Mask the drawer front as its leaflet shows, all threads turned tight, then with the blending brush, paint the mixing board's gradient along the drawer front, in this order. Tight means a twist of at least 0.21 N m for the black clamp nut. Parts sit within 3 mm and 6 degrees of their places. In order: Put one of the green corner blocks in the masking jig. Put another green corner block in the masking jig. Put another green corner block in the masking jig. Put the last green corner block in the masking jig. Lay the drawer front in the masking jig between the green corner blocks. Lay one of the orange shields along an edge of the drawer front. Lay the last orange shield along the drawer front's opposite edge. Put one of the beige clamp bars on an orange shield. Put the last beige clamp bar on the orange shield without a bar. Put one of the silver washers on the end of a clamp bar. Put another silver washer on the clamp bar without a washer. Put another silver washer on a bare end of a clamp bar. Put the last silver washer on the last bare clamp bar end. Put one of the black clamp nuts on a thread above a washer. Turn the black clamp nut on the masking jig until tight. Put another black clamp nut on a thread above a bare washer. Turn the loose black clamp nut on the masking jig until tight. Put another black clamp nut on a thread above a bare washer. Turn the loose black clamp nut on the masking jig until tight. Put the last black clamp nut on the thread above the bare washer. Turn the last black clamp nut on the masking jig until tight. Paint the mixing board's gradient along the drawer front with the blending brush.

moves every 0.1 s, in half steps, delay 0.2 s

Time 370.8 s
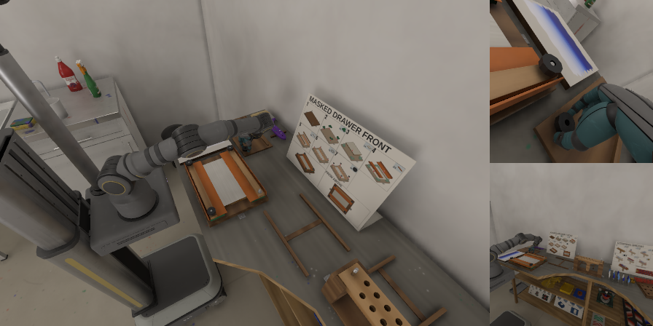C545 R493673444500600500434500575016t512520605i513559605m505537562e454607380

Rt501505498i501495498
Rt501510497i501491497m500500497
Rt501512497i501489497
hold
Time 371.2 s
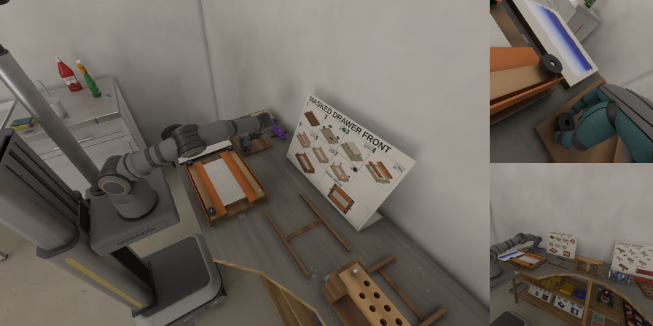C545 R493673444500600500434500575014t512521604i513558605m505537562e454607380

Rt501510498m500500497
hold
Rm500500497
hold
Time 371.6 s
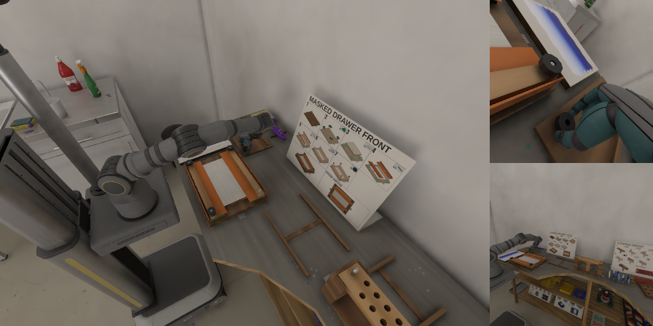C545 R493673444500600500434500575013t513522604i512557605m505537558e454607380

Rm500500498
Rm500500498
R500498497
R500486497
R501474498m500501499
R500462500
R500458500
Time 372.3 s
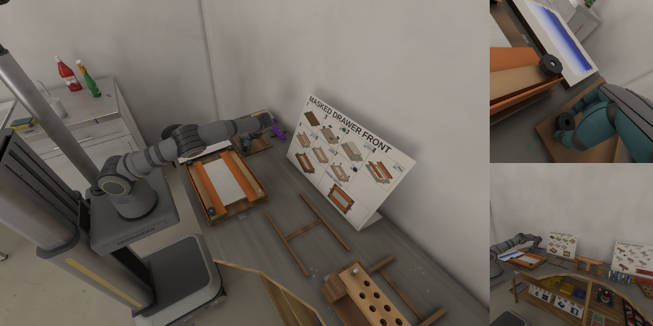C545 R493673444500600500434500575013t513522604i512557605m505537554e454607379

R500456500
R500456500
R500454500
R501454498
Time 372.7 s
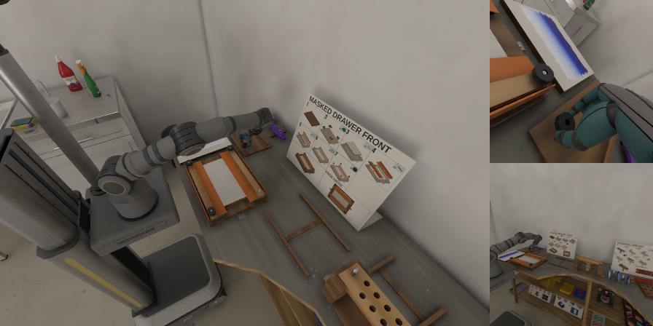C545 R493667444500600500434500575013t513522604i512557605m505538553e453604379

R501450496
R502446488
R505444465500498500500
R512450435500496500500
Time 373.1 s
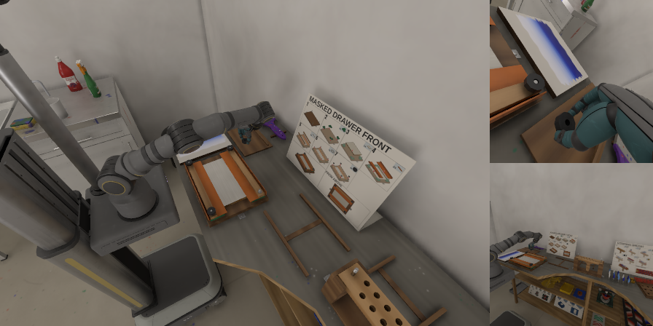C545 R494660444500600500434500575013t513522604i512557605m505538553e452602379

R519464397500492500500
R525480365500490500500t500510498i502489498m500500499
R528490342499488502500
R530496328499486502500
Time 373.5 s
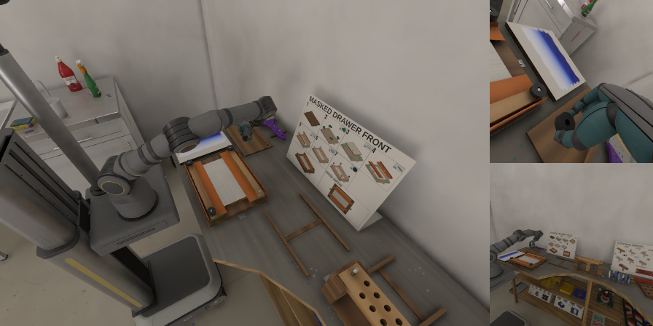C545 R495653437500600500433500574013t513522604i512557605m505538553e451598376

R532498322499486502500
R530500321500484500500
R531500326500486500500
R528500337500486500500
